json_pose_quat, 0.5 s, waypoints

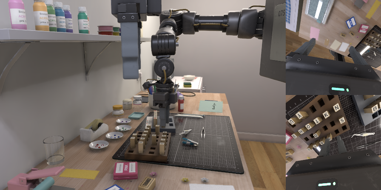R 473 -176 813, -1 0 -100, -43 -90 0, 24. L 559 299 1071, 0 0 -100, 0 -100 0, 110. Base. Camera 537 675 1106, 2 -98 -22, -100 -2 -2
{"right": {"position": [0.473, -0.176, 0.813], "rotation": [0.002, 0.976, -0.220, -0.002], "gripper": 0.024}, "left": {"position": [0.559, 0.299, 1.071], "rotation": [0.001, 1.000, 0.000, 0.000], "gripper": 0.110}, "base": [0.000, 0.000, 0.000]}

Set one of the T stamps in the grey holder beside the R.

{"right": {"position": [0.473, -0.158, 0.800], "rotation": [-0.003, 0.997, -0.082, -0.004]}, "left": {"position": [0.559, 0.298, 1.071]}}
